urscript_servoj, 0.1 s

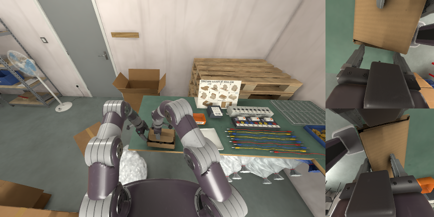R joints -28 55 -2 90 -1 36 -55, 473 32 120, 1 0 -100, 100 -10 1, 59. L joints 2 50 19 81 32 37 -124, 499 131 79, -3 -32 -95, -100 8 1, 84. Torso joints 839. Base. Camera 21 0 839, 71 0 -70, 0 -100 0
servoj([-0.4938, 0.9658, -0.0375, 1.5764, -0.0160, 0.6281, -0.9656]) # right
rq_move(96) # right
servoj([0.0319, 0.8795, 0.3280, 1.4166, 0.5658, 0.6400, -2.1575]) # left
rq_move(27) # left
set_torso([0.839])
set_base([0.000, 0.000, 0.0000])

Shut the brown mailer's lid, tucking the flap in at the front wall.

servoj([-0.5094, 0.9548, -0.0138, 1.6152, -0.0748, 0.5439, -0.8999]) # right
rq_move(97) # right
servoj([0.0271, 0.8877, 0.3385, 1.4153, 0.5753, 0.6077, -2.1717]) # left
rq_move(26) # left
set_torso([0.838])
set_base([0.000, 0.000, -0.0001])
